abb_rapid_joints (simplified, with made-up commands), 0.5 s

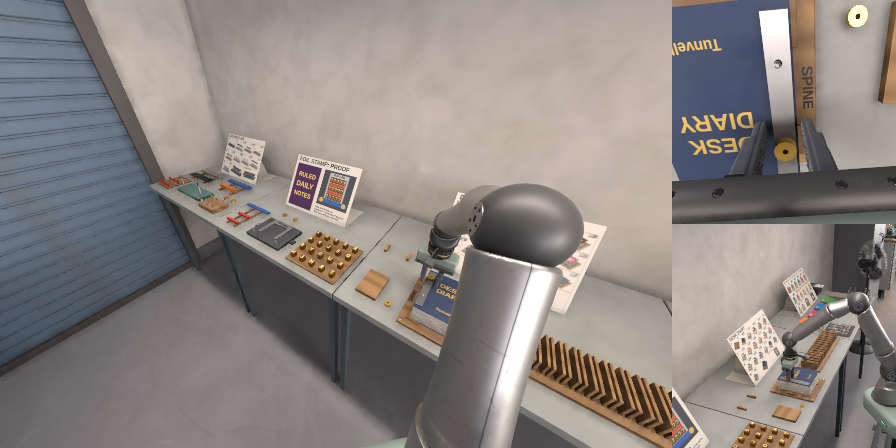R joints 35 24 7 104 -4 52 18, 472 -241 90, 0 -1 -100, 69 72 0, 33. Torso joints 473. Base. Head -9 34. Camera 20 137 653, 82 -12 -56, -15 -99 0
MoveAbsJ [34.5,23.7,6.7,104.5,-3.6,51.7,17.9], v10, fine, tool0;
g_MoveTo 33.1;
Set_torso [472.6];
Set_base [0.0,0.0,0.0];
Set_head [-8.6,34.0];

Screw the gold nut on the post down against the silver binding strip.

MoveAbsJ [42.6,26.7,16.6,100.2,-8.9,54.7,-16.5], v80, fine, tool0;
Set_torso [473.9];
Set_base [-0.1,-0.1,0.0];
